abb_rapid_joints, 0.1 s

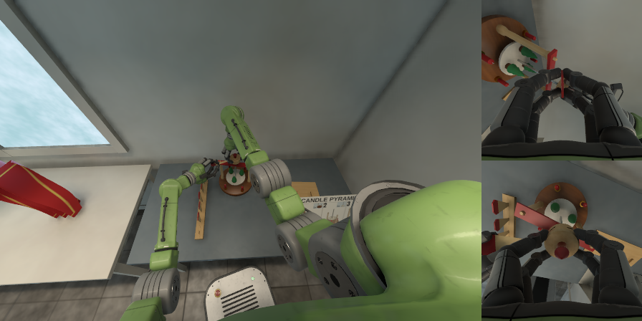R joints -4 24 60 15 42 -123 133, 625 -162 231, -1 -1 -100, 7 -100 1, 34, tips 18 -26 145, 18 25 145, -18 25 145, -18 -24 145. L joints -9 -10 41 66 72 -61 156, 616 -52 228, 56 -75 -36, 50 -5 86, 0, tips 18 7 146, 18 -7 146, -18 -5 146, -18 8 146. Torso joints 824. Base. Camera 107 -24 865, 60 -20 -78, -31 -95 0
T_ROB_R: MoveAbsJ [-4.0,23.9,60.0,14.8,42.1,-123.3,132.9], vmax, fine, tool0;
T_ROB_R: g_MoveTo 34.5;
T_ROB_R: Set_thumb [17.8,-25.9,145.5];
T_ROB_R: Set_index [18.4,24.6,145.1];
T_ROB_R: Set_middle [-18.4,25.0,145.5];
T_ROB_R: Set_ring [-18.4,-24.1,145.4];
T_ROB_L: MoveAbsJ [-9.0,-9.7,41.2,65.5,72.0,-60.6,156.2], vmax, fine, tool0;
T_ROB_L: g_MoveTo 0.0;
T_ROB_L: Set_thumb [18.3,6.7,145.7];
T_ROB_L: Set_index [18.4,-6.7,145.7];
T_ROB_L: Set_middle [-18.4,-5.4,146.0];
T_ROB_L: Set_ring [-18.4,7.9,145.8];
Set_torso [824.2];
Set_base [0.0,0.0,0.0];

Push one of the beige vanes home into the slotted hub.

T_ROB_R: g_MoveTo 18.9;
T_ROB_R: Set_thumb [17.3,-1.2,136.4];
T_ROB_R: Set_index [20.4,-11.4,128.1];
T_ROB_R: Set_middle [-15.4,-11.5,128.9];
T_ROB_R: Set_ring [-16.4,11.9,127.4];
T_ROB_L: MoveAbsJ [-9.7,-9.3,41.0,65.2,71.5,-59.7,156.2], vmax, fine, tool0;
T_ROB_L: g_MoveTo 0.4;
T_ROB_L: Set_thumb [18.2,-6.1,139.7];
T_ROB_L: Set_index [18.4,12.2,135.8];
T_ROB_L: Set_middle [-18.4,14.4,135.1];
T_ROB_L: Set_ring [-18.4,-11.8,135.8];
Set_base [0.0,0.1,0.0];
